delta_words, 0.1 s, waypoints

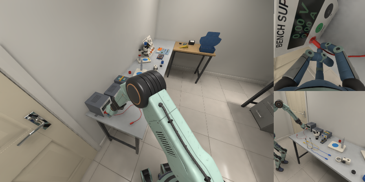R -248 684 428, -52 83 21, 77 56 -30, 18, tips 0 28 102, 8 7 146, -10 7 147. Base. Camera 1498, 0 70 71, 100 0 0

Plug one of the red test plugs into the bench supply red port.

R left 6 away 2 tipaway 0 open 1t500500498i487481486m515483487 B500500500
